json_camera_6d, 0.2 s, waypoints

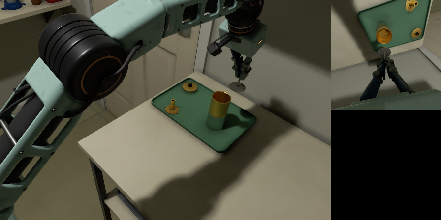R 221 -110 748, 24 46 85, -70 -52 48, 5. Base. Camera 629, 5 -72 -69
{"arm": {"position": [0.221, -0.110, 0.748], "rotation": [-0.666, 0.719, -0.200, -0.705, -0.518, 0.484], "gripper": 0.005}, "base": [0.000, 0.000, 0.000]}

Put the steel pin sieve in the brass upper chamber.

{"arm": {"position": [0.187, -0.103, 0.730], "rotation": [-0.668, 0.714, -0.208, -0.705, -0.519, 0.483], "gripper": 0.000}, "base": [0.000, 0.000, 0.000]}
